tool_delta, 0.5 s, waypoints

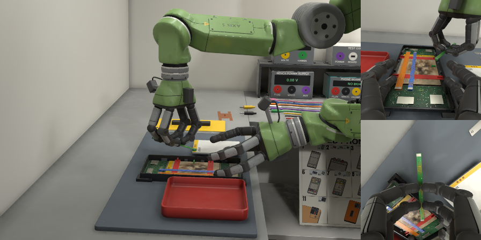R -9 338 1154, 0 100 0, 73 0 68, 1, tips 18 -9 130, 18 8 130, -18 9 130, -18 -8 130. L 83 332 1065, -94 33 9, 8 -3 100, 97, tips 18 56 147, 18 -56 147, -18 -57 147, -18 56 146. Base. Camera 379, 0 24 97, 100 -1 0

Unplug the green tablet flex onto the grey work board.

R560496503500501570499t500502499i500498499m500497499r500502499 L493497502501499503501t500501500i500500499m500499500r500499501 B500500500
